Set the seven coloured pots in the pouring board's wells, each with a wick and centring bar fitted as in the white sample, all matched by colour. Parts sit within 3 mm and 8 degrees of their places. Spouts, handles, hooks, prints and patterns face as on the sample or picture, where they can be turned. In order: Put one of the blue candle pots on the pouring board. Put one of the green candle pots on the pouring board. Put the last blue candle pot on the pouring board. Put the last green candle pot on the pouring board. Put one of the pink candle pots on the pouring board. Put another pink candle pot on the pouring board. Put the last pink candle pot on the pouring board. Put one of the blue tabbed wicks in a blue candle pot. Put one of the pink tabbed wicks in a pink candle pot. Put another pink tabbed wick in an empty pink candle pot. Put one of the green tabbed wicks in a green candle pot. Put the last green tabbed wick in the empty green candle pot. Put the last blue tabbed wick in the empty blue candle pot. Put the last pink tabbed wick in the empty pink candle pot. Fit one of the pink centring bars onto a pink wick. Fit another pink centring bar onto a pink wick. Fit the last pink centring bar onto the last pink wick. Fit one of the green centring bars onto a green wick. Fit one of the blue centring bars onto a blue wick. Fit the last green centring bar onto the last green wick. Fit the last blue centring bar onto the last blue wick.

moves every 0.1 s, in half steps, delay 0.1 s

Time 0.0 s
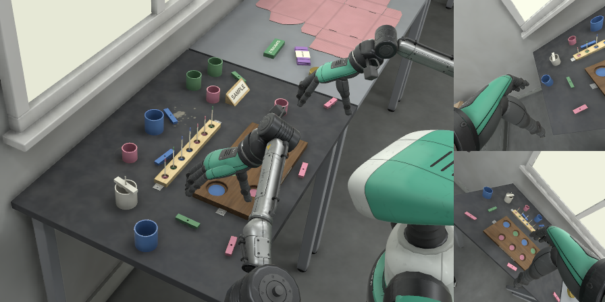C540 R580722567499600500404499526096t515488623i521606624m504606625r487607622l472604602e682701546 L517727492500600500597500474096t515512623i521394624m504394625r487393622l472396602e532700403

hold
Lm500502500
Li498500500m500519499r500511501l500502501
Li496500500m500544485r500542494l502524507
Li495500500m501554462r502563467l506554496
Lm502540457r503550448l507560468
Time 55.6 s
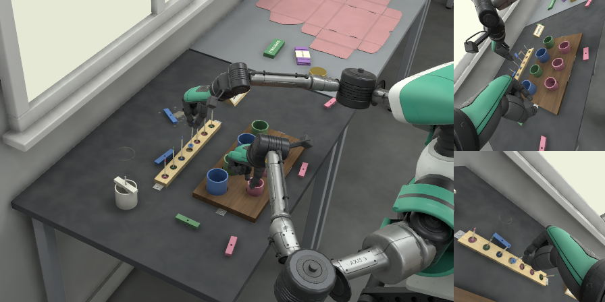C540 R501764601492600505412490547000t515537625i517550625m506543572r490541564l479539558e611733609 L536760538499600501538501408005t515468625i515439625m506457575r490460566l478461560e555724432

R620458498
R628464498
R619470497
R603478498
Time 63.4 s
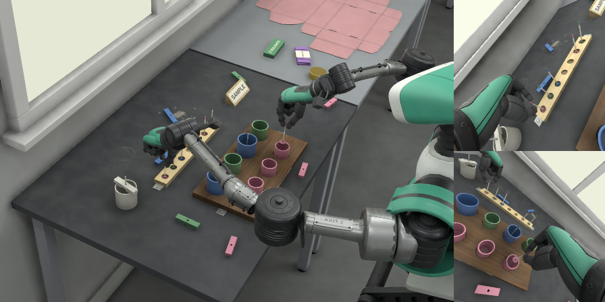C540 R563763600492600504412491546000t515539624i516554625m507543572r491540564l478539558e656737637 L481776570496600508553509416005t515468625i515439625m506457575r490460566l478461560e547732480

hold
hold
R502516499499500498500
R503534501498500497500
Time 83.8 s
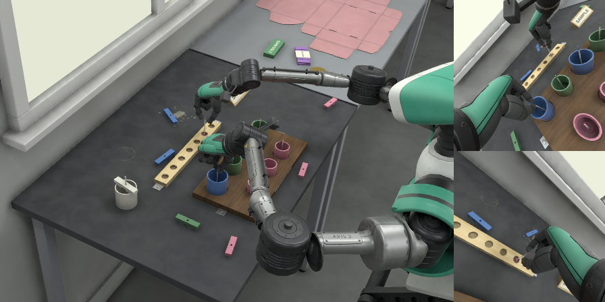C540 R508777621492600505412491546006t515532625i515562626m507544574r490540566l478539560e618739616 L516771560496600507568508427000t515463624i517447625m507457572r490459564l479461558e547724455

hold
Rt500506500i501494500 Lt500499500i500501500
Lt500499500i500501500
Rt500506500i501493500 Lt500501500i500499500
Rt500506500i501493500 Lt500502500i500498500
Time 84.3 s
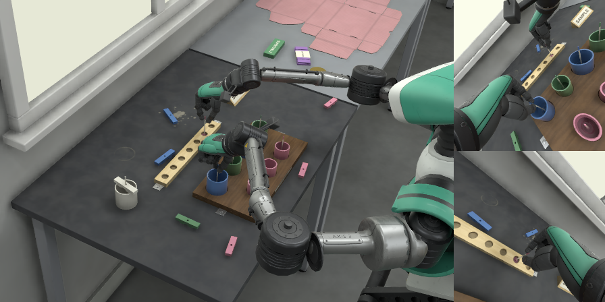C540 R508777621492600505412491546000t515537625i516556626m507544574r490540566l478539560e618739616 L516771561496600507568508427000t515463624i516447626m507457572r490459564l479461558e547724455

Rt500506499 Lt500503500i500497500
Rt500503499r500500499 L500498500t500504500i499495500
Ri500497499m500500499l501500499 L500486500t500509500i499490500m500500501r500500501l500500501e501486502
Ri500498499r500500498 L501468497t500513500i499485500m500500502
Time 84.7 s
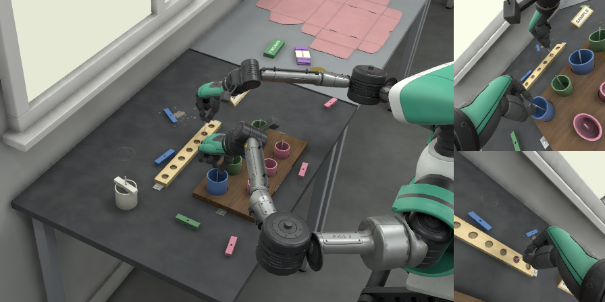C540 R508777621492600505412491546000t515538625i517552626m507544574r490540565l479539559e618739616 L516770561496600507568508427004t515468624i516441625m507457572r490459564l479461558e547723455

Rm500500498l500500498 L501448487497500499500t500517500i499482500r500500502l500500502
R502498499l500500499 L500440471t500518500i499482500
R502492499 L500454441495500496500t501518500i500482500
R502482499 L498478413492500495500t500516500i500484500
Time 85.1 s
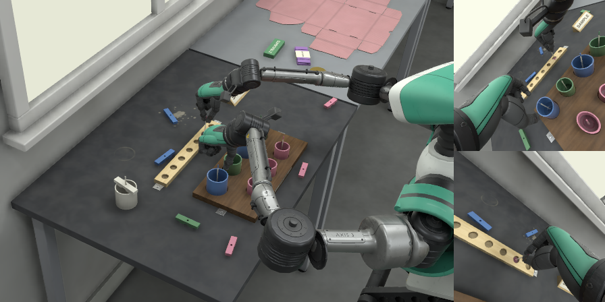C540 R508776621493600505412491546000t515537625i517551625m507544572r490540564l479539558e618739617 L516760555497600505568506427037t515489625i515418626m507457574r490459566l478461560e548720450

R504460495 L499496396492500495500t500509500
R513438487 L499502396492500495500
R538422466 L500504419e526504438
R561418446 L501504450e518502462
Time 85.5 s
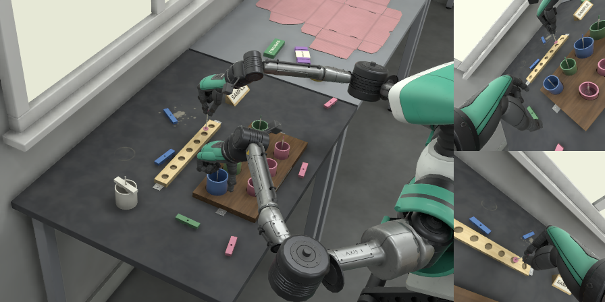C540 R511766617492600505412491547000t515537625i517551625m507544572r490540564l479539558e619735619 L516760535499600501568501427051t515499625i515408626m507457574r490459566l478461560e554721434

R577420431 L500502478e510498482
R585430426
R588440419
R593458416e527484520
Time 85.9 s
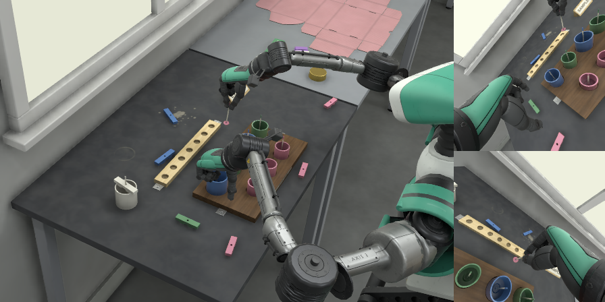C540 R527751603491600505412490547000t515537625i517551625m507544572r490540564l479539558e627732625 L516760532499600500568501426051t515499625i515408626m507457574r490459566l478461560e555721432

R595492415e530494521
R593524416
R586550423
R574558433501498497500
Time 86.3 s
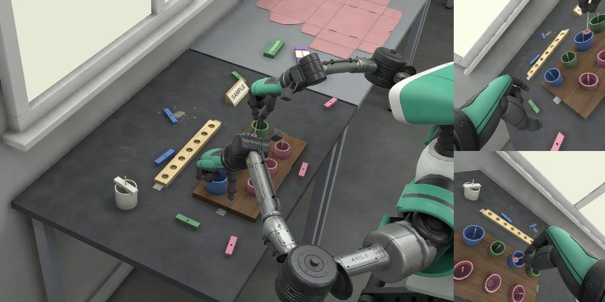C540 R546754586491600505412490547000t515537625i517551625m507544572r490540564l479539558e632733629 L516760532500600500568500426051t515499625i515408626m507457574r490459566l478461560e555721432

R551554453
R526540474
R511522491
hold
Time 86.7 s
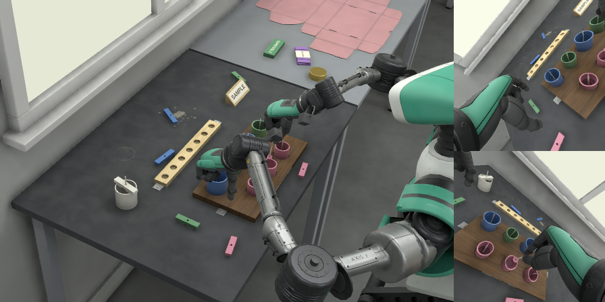C540 R553762580492600505412491546000t515537625i517551625m507544572r490540564l479539558e634737629 L516760532500600500568500426051t515499625i515408626m507457574r490459566l478461560e555721432

hold
hold
hold
R496516500497500495500
R491534501495500492500
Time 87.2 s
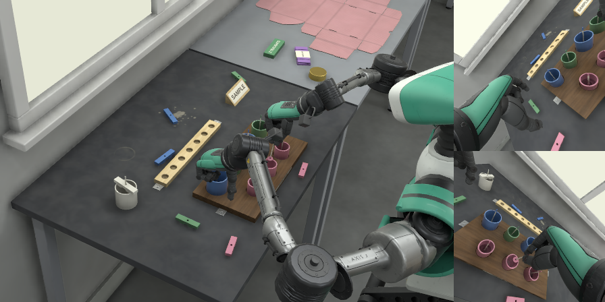C540 R553763580494600504411492546000t515537625i517551625m507544572r490540564l479539558e634738629 L516760532499600500568500426051t515499625i515408626m507457574r490459566l478461560e555721432

R492552503493500490500e501514497
R496556500495500492500
R500546500497500495500
R502530499 L502500499
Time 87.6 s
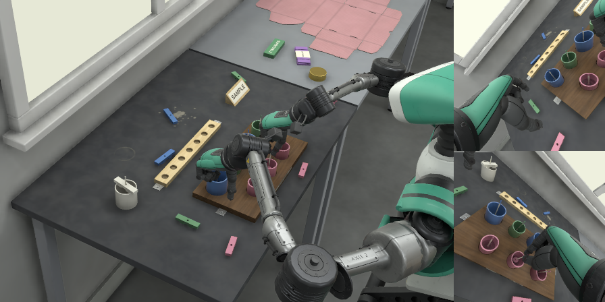C540 R552774580500600501411499546000t515537625i517551625m507544572r490540564l479539558e634741629 L516760532499600500568500426051t515499625i515408626m507457574r490459566l478461560e555721432

R500514500
R500504500
hold
hold
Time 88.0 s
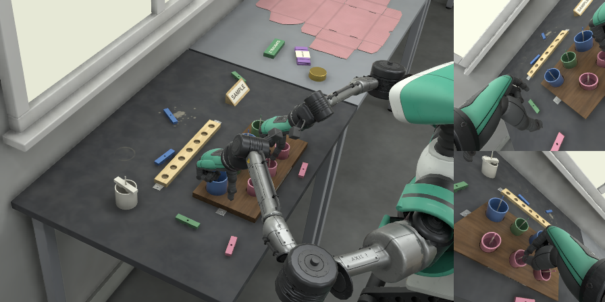C540 R552776580500600501411499546000t515537625i517551625m507544572r490540564l479539558e634742629 L516760532499600500568500426051t515499625i515408626m507457574r490459566l478461560e555721432

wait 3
Rt500502499
Rt500499500
Rt500499500i500502501
Rt500499500i499503501
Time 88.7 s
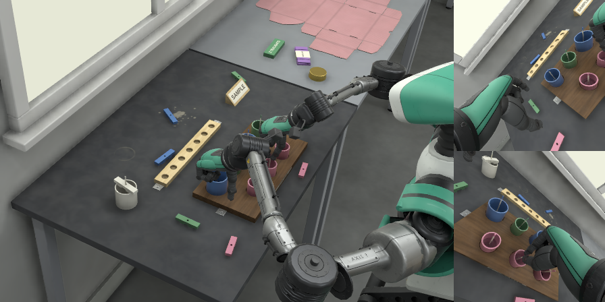C540 R552776580500600501411499546000t515535625i517550625m507544572r490540564l479539558e634742629 L516760532499600500568500426051t515499625i515408626m507457574r490459566l478461560e555721432

R500496500t500498499i499505501
R500482500t500496500i499507501
R502466499500498500500t500492499i498512500m500500501r500500501l500500501
R507452500500486500500t501488500i499514500m500500502
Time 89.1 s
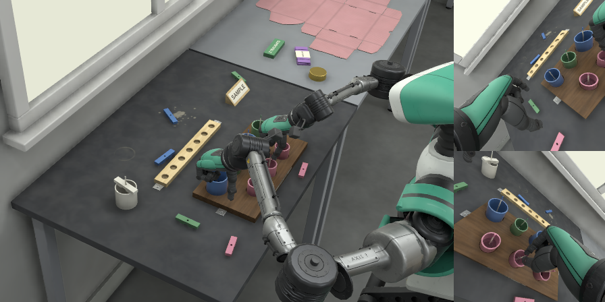C540 R552774580500600501411499546002t515532625i516553626m507544572r490540564l479539558e634741629 L516760532500600500568500426051t515499625i515408626m507457574r490459566l478461560e555721432

R516448502500470500500t500485500i499519500r500500502l500500501
R528460506500454500500t500484500i499519500
R537478509498442501500t500483499i500519499e567490530
R543494511498436501500t500483500i500517499
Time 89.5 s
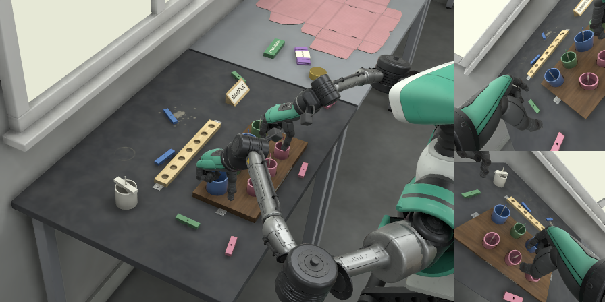C540 R556765581500600501403499524031t515515625i515576626m507544574r490540566l479539559e642738633 L516760532500600500568500426051t515499625i515408626m507457574r490459566l478461560e555721432

R545504511498436501500t500488500i500512500m500500501
R546512508498436501500t500495500i500507500
R544516509498436501500t500500499
R541520509498436501500t500501500
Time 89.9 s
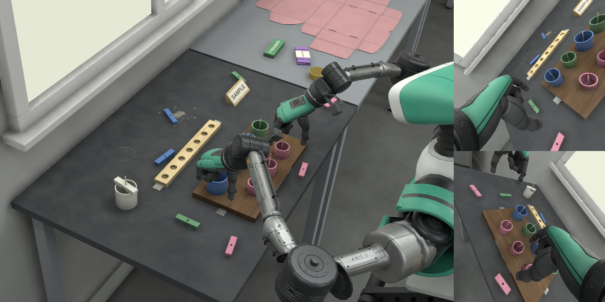C540 R565766583499600500402499479052t515501625i515591626m507544574r490540566l479539559e657739637 L516760532500600500568500426051t515499625i515408626m507457574r490459566l478461560e555721432

R540522510500436500500
R537526509500436500500
R535530506498436501500
R530534507498434501500e512508500
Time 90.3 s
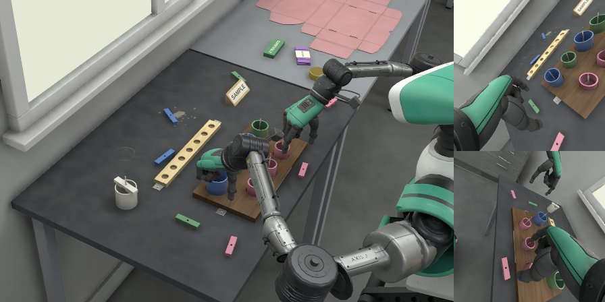C540 R573771585499600499421498438051t515502625i515592626m507544574r490540566l479539559e665741638 L516760532500600500568500426051t515499625i515408626m507457574r490459566l478461560e555721432

R528536506500434500500
R519540504500436500500
R513544501500440500500
R506544501500458500500
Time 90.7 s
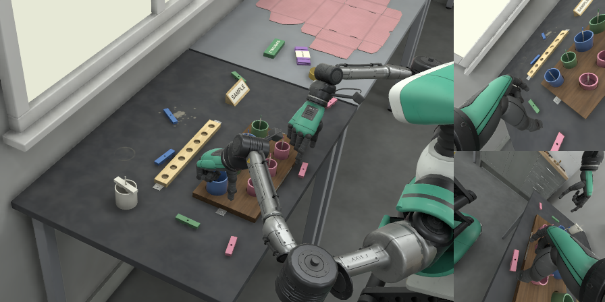C540 R578779586499600498456498410051t515502625i515592626m507544574r490540566l479539559e662744637 L516760532499600500568500426051t515499625i515408626m507457574r490459566l478461560e555721432

R503538501501480502500
R502524499
hold
hold
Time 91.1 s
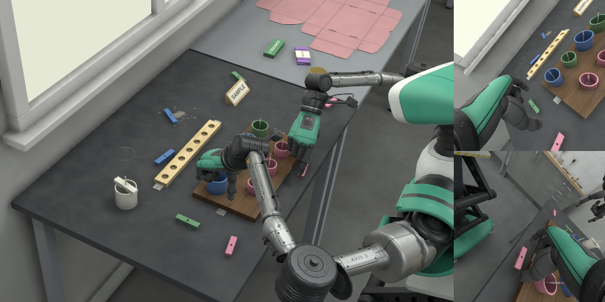C540 R578786586499600498469498405051t515502625i515592626m507544574r490540566l479539559e661747637 L516760532499600500568500426051t515499625i515408626m507457574r490459566l478461560e555721432

hold
hold
R501516502502498499500
R499530503
R501536502
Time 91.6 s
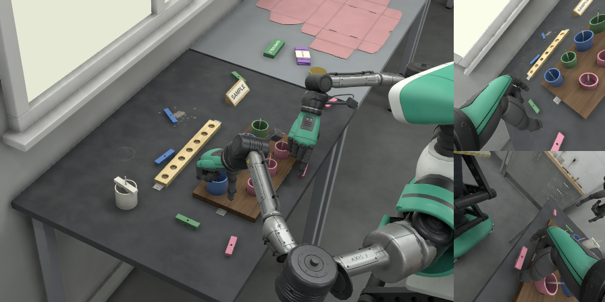C540 R578788586499600499470499405051t515502625i515592626m507544574r490540566l479539559e661748636 L516760532499600500568500426051t515499625i515408626m507457574r490459566l478461560e555721432

R500528500
R500516500
hold
hold
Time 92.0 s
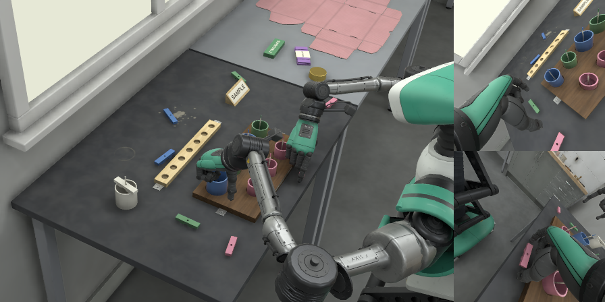C540 R578793586500600499470499405051t515502625i515592626m507544574r490540566l479539559e661749636 L516760532499600500568500426051t515499625i515408626m507457574r490459566l478461560e555721432

hold
R502498499t500504500i500496500 L505508490500514500500
Rt500510500i500490500 L510520479500530500500
R501498497t500511500i500489500 L514532467502546499500
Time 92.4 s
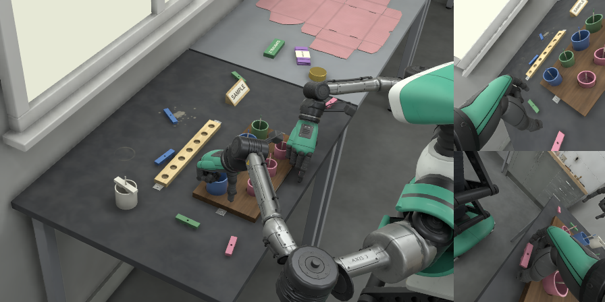C540 R578792586500600499470499405045t515506625i515587626m507544574r490540566l479539559e662749636 L517762530499600500560500420051t515499625i515408626m507457574r490459566l478461560e556722430

Rt500510500i500490500 L518538462502556499500
Rt500502500i500498500m500500499 L521542458502560499500
Rt501504500i501495500m500500497r500500497l500500498 L521542458502560499500
L521542458502562499500
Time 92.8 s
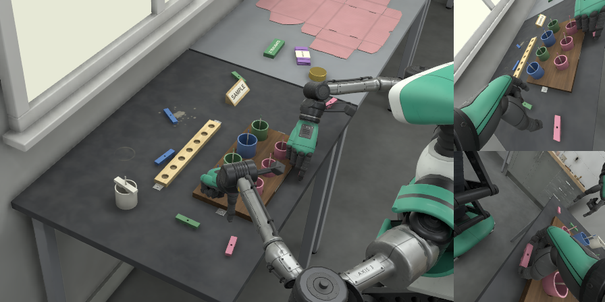C540 R578792586500600499470499405037t515511625i515582626m507544573r490540565l479539559e661749636 L521770522500600501524501403051t515499625i515408626m507457574r490459566l478461560e561727422

R500498500t500506499i500494499m500500497r500500497l501500497 L519542459500562500500
R500490500i500494499m500500497r500500497 L519544459500562500500
R500478500500502500500t500507499i500494499m500500497l501501498 L517544463502558499500e500508500
R497464499500516500500m500500497r500500497l500500498 L513542472502538499500
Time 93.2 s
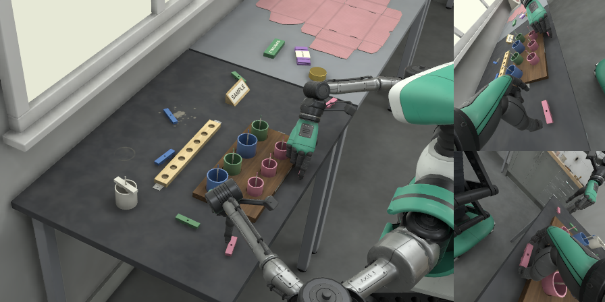C540 R578790586500600499469499405036t515511624i515581625m507544569r491540561l479540555e661748636 L525779514501600501482502402051t515499625i515408626m507457574r490459566l478461560e563730420

R494456499500532500500m500500497l500500498 L508534483500516500500
R492454498500548500500e524472508 L506520491
R488458496500558500500m500501498r499501499l500501499 L502506496
R482462495500562500500
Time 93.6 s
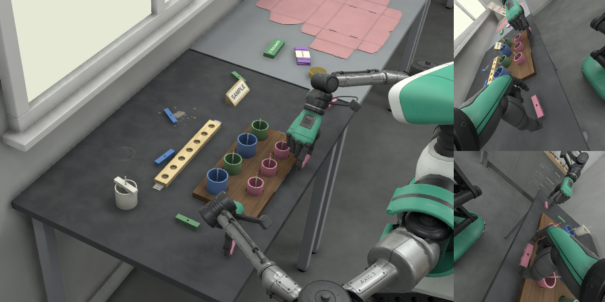C540 R576782586499600499442499418036t515512624i515581625m507544566r490540559l479540553e665744638 L527784512501600502475502403051t515499625i515408626m507457574r490459566l478461560e563731420

R478466495500564500500
R472470494500564500500t500506500i501493500r500501499
R470472493500564500500
R468474492500564500500
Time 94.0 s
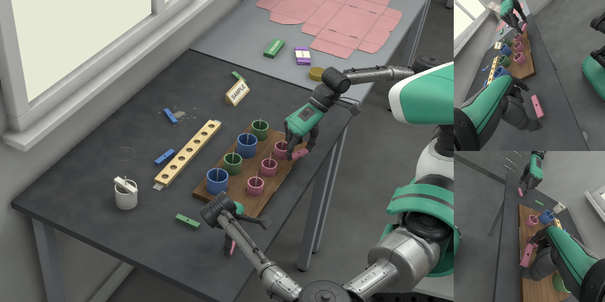C540 R571775585499600500413499451037t515511624i515581625m507545565r490541558l478541553e664741638 L526784512501600501475502403051t515499625i515408626m507457574r490459566l478461560e563731420

R466476491500566500500
R465480490501566502500
R463480491501566502500
R465480490500564500500e428494485
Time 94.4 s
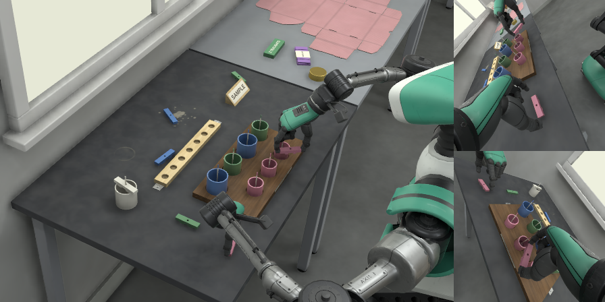C540 R564771583499600501400499495037t515511624i515580625m507545565r490542558l478541553e654741636 L526784512501600501475501403051t515499625i515408626m507457574r490459566l478461560e563731420

R463480491500564500500e422490479
R463484491500566500500e418490472
R463488491500562500500
R468496492500540500500
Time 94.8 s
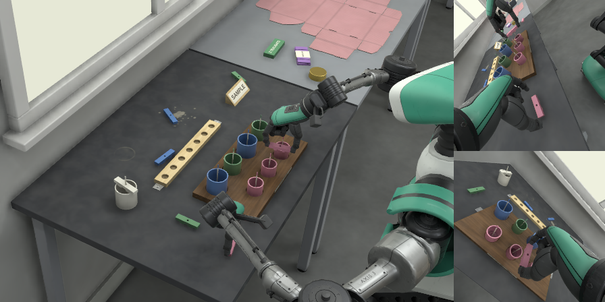C540 R556768581499600501408499539037t515511624i515580625m507545565r490542558l478541553e638740631 L526784512501600501475502403051t515499625i515408626m507457574r490459566l478461560e563731420

R474504493502518499500
R486506497
R494502499501500502500
R500500500
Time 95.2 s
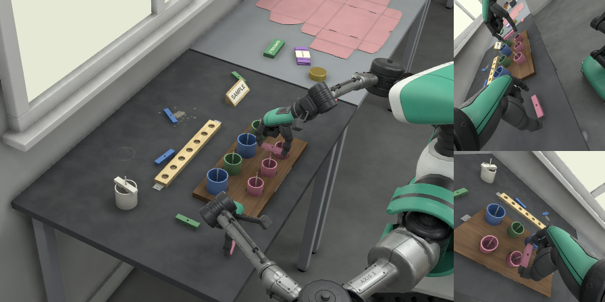C540 R552768580499600502411498546037t515511624i515580625m507545565r490542558l478541553e633740628 L526784512501600501475502403051t515499625i515408626m507457574r490459566l478461560e563731420

hold
hold
hold
R500508500 L501516502501502502500
R500518500 L501532502502504503500
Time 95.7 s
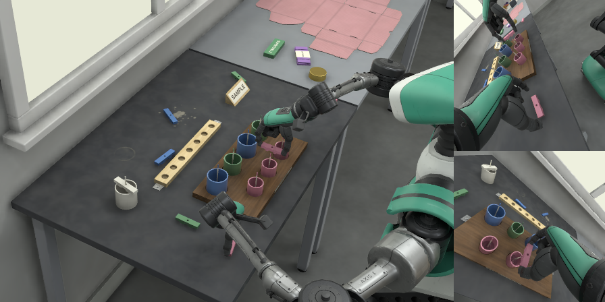C540 R552768580498600502411498546037t515511624i515580625m507545565r490542558l478541553e633740628 L526784512501600501475502403051t515499625i515408626m507457574r490459566l478461560e563731420

R500528500 L501536502
R500534500500502500500 L500528500
R502542499 L500516500
R502544499
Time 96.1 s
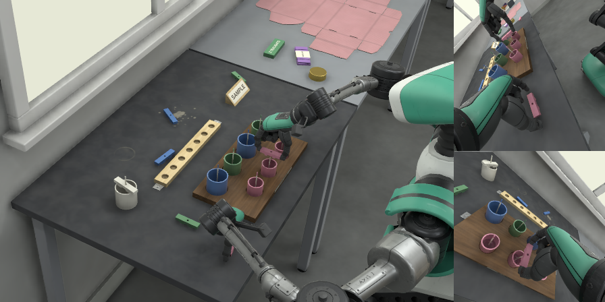C540 R552775580499600502412498547037t515511624i515580625m507545565r490542558l478541553e634743628 L526791512499600502473502404051t515499625i515408626m507457574r490459566l478461560e563733420

R500534500498500501500
R500522500
R500510500
hold
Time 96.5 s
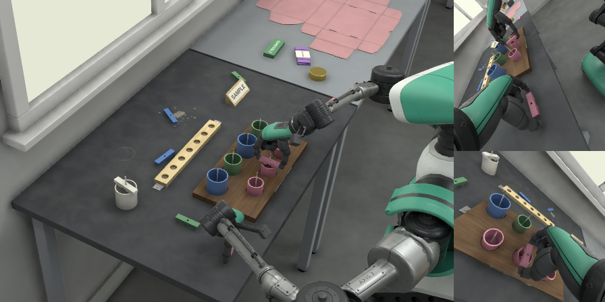C540 R553781580498600501412498547037t515511624i515580625m507545565r490542558l478541553e635746628 L526791512499600502473502404052t515499625i515408626m507457574r490459566l478461560e563733420

hold
Lt500499500
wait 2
Rt501504500i500497500 L502500499501500497500t500495500i500504500
Rt500499500i500499500 Lt500490500i500510500
Ri500501500 Lt500489500i500511500
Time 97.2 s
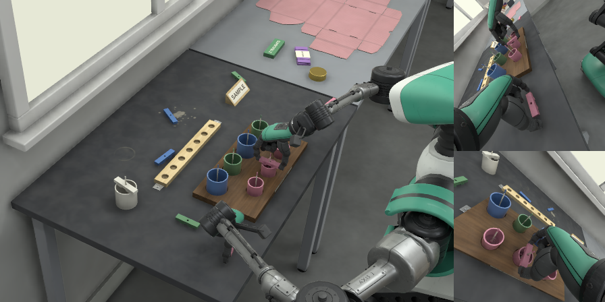C540 R553781580498600501412498547038t515510624i515581626m507545565r490542558l478541553e635746628 L527791512500600502473502404046t515496625i515413626m507457574r490459566l478461560e563733420

Rt500498500i500502500 Lt500489500i500509500
Rt500498500i500502500 Lt500496500i500502500r500500499l501500499
R500496500t500497500i500503500 Lt501493500i501505500m500500497r500500497l501500497
R500484500t500492500i500509500m500499503r500500502l500500502
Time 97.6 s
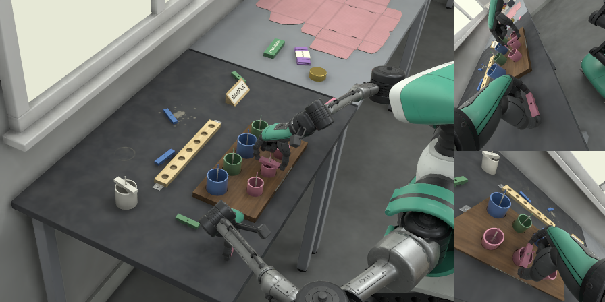C540 R553781580498600501412498547041t515508624i515584626m507545565r490542558l478541553e635746628 L527791512500600502473502404038t515490625i515419626m507457573r490459565l479461559e563733420

R500464500t500494500m500499505r500499504 L500500500i500506499m500500497r500500497l501500497
R503436505500496500500t500496500m500500506r500500504e497468507 L500494500t500492499m500500497r500500497l500500498
R509416513500490500500m500500505r500500503l500500502e505458511 L502482503500498500500m500500497l500500498
R524426537500478500500m500500504r500500502e543466527 L505464516500488500500i501506500m500500497r500500497l500499498
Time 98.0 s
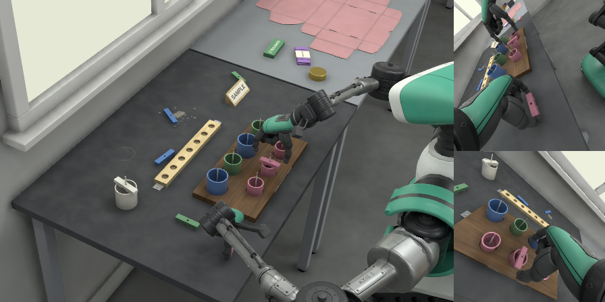C540 R553770581498600501410498544051t515502624i515591626m507544572r490541563l478541555e635741630 L527790512501600502474502404036t515489624i515419625m507456569r490459561l479461555e563733420

R540452562500468500500r500500502l500500502e583480537 L511450528500474500500m500500497
R558484589500460500500r500500502e625490543 L519452547500458500500
R568504606500456500500l500500501e653492537 L522458560501446502500t500494500m500499498r500499499l500499499
R572514615500452500500r500499501l500500501 L525466567500442500500
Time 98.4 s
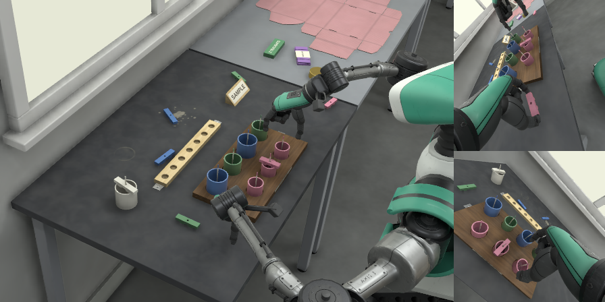C540 R563765597498600501402498519051t515502624i515592626m507544574r490541565l478541557e658738638 L529781521500600502500502400036t515489624i515419626m507456566r490459559l479460554e563730420

R572516615500450500500r500499501 L523468569502442499500
R571520614500450500500 L524470570502440499500
R573526613500450500500l501498502 L526470569500440500500
R573528613500450500500 L526470569500440500500e462472567
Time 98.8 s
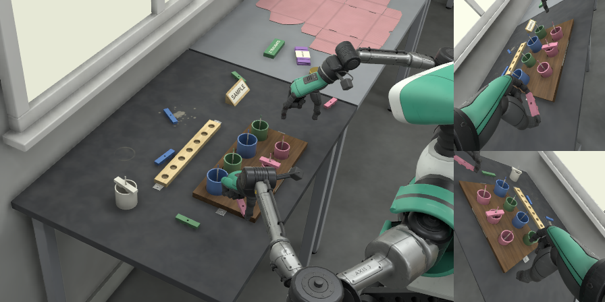C540 R578769621498600500401498485051t515502624i515592626m507544574r490540566l478540559e685734637 L534774535499600502540502408037t515489624i515419626m507455565r490459559l478459553e557727428

R571530614500450500500l501499501 L523470569500440500500
R570530612500450500500 L523470569500440500500
R572530611500450500500 L523470569500440500500
R572530611502450499500 L523472569500440500500
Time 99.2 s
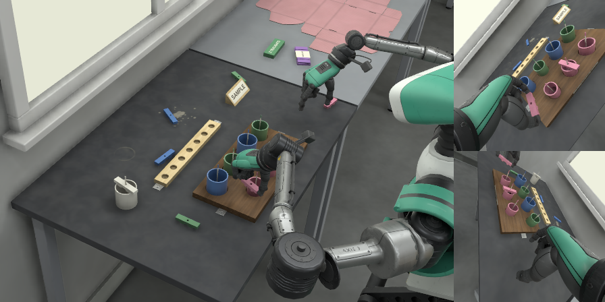C540 R592775644498600499412498453051t515502624i515592626m507544574r490540566l479539560e693731635 L539768549499600502574502433037t515489624i515419626m507455565r490459559l478459553e549722446

R571530609502450499500 L522476564501446502500e483472613
R566532602502452499500 L518490550501466502500e492480584
R559532591502458499500 L511504531500486500500e497492547
R540530562501472497500 L503508512
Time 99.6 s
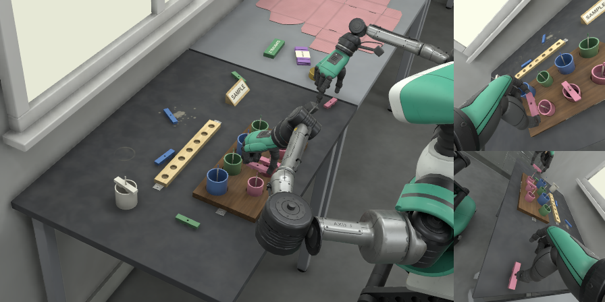C540 R606781666498600499431498427051t515502624i515592626m507544574r490540566l479539560e687735637 L542766560498600502589502454037t515489624i515419626m507455565r490459559l478459553e547718463

R521526532 L501504502
R508516512502496499500
hold
hold
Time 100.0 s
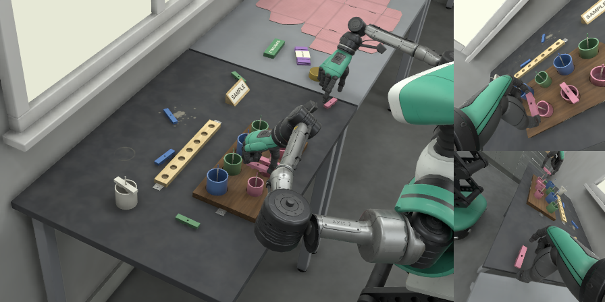C540 R609785670499600499435499424051t515502624i515592626m507544574r490540566l479539560e684737637 L542766560499600502589502454037t515489624i515419626m507455565r490459559l478459553e547718464

hold
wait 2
R498516497 L500508500t501493500r499499499
R497530495499498498500e496498500 L499518498
R498536497e494504499 L499530498
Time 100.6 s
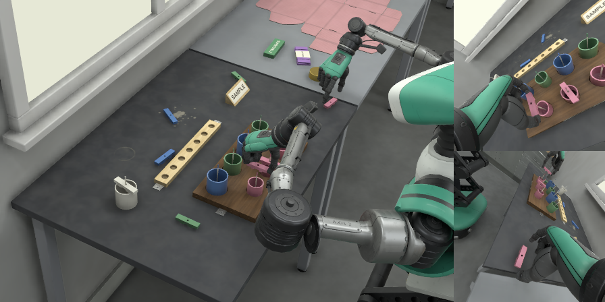C540 R609787670499600500436499424051t515502624i515592626m507544574r490540566l479539560e684737637 L542768560499600502589502454036t515489624i515419626m507455565r490458558l478459553e546719464

R499528498e497504499 L500536500
R502518499 L503542501501500502500
L502546499
L500534500
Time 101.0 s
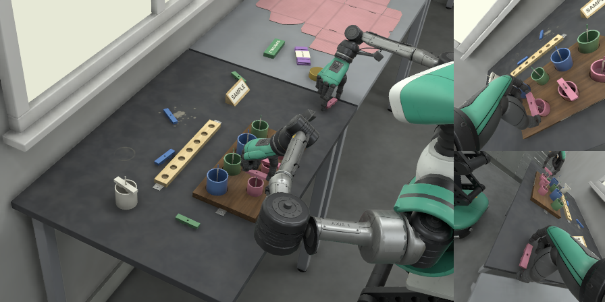C540 R609792670500600499436499423051t515502624i515592626m507544574r490540566l479539560e683738637 L542776560498600502589502454036t515489624i515419626m507455565r490458558l478459553e546722464

L502522499
L502508499
hold
L500500500
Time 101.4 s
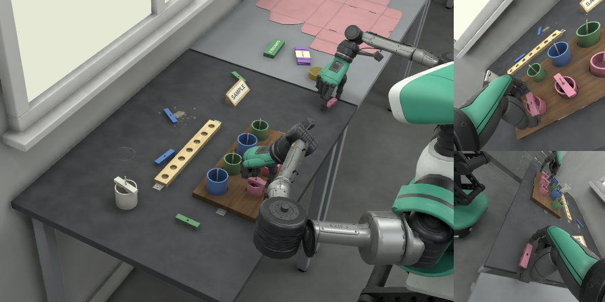C540 R609792670500600499436499423051t515502624i515592626m507544574r490540566l479539560e683737637 L542780560498600502589503454036t515489624i515419626m507455565r490458558l478459553e546724464

hold
hold
R500500500503500501500t500506500i500495500 Lt500497500i500503500
R500502500t500511500i500489500 Lt501500500i500501500
Rt500512500i500489500 Lt500501500i500499500
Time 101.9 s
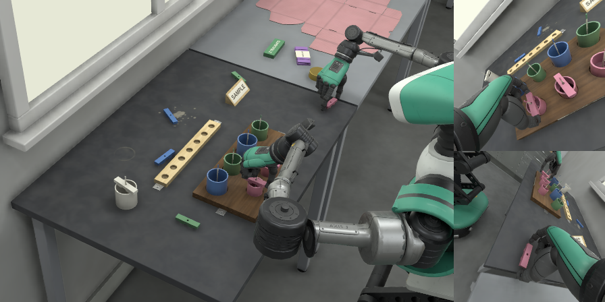C540 R609792670500600500436500423043t515507624i515586626m507544574r490540566l479539560e684737637 L542780560498600502589503454037t515489625i515419626m507455565r490458558l478459553e546724464

R500500500t500502500i500498500 Lt500502500i500498500
Rt500506500i500495500m500500498r500501498l500500498 Lt500502500i500498500
Rm500500497r500500497 L500496500t500503500i500497500
Ri500494500m500500497r500500497l501500497 L500482500t500508500i500491500m500501503r500501502l500500502
R500498500t501507499i501494499m500500497r500500497 L499460498t500510500i500488500m500501505r500502503
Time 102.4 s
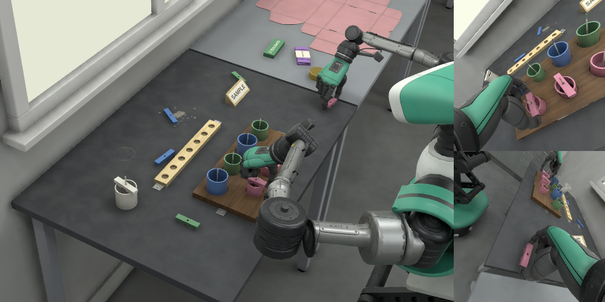C540 R609792670500600500436500423036t515512625i515582626m507544572r490540564l479539558e684737637 L542779560498600502589503454042t515493625i515415626m507456565r490458558l478459553e546723464

R500490500m500500497r500500497l500500498 L491432494m500500506r500501503l501502503e505470492
R498480497m500500497r500500497l500500498 L480412487m500500505l501502503e507460481
R488464482500508500500t500506500m500500497l500500498 L454424470m500500504r500500502l501501503
R475452461500522500500 L425454451r500500502l500501502
